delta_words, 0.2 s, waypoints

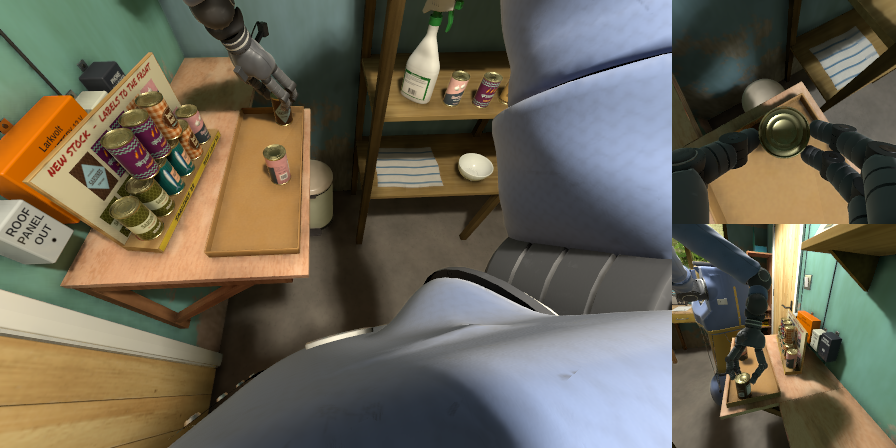R -166 412 683, 22 90 37, 85 0 -52, 47, tips 0 -37 177, 15 36 178, -15 30 178. Base. Camera 499, 0 84 54, 100 0 0

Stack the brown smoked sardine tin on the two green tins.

R right 0 close 2t500500500i500500499m500494500 B500500500
